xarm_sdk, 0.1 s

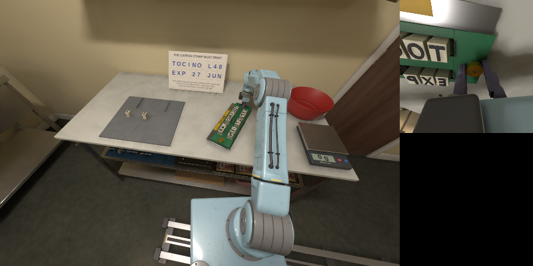R 722 -124 842, 1 0 -100, 97 -22 1, 27. Base. Camera 16 182 1449, 63 -2 -78, -4 -100 0
arm.set_servo_cartesian([722.4, -124.3, 842.0, 179.6, -0.3, 77.1])
arm.set_gripper_position(315)
base.move(0.0, 0.0, 0.0)

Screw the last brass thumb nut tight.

arm.set_servo_cartesian([724.6, -120.4, 842.0, 180.1, -0.1, 50.6])
arm.set_gripper_position(244)
base.move(0.1, 0.2, 0.0)
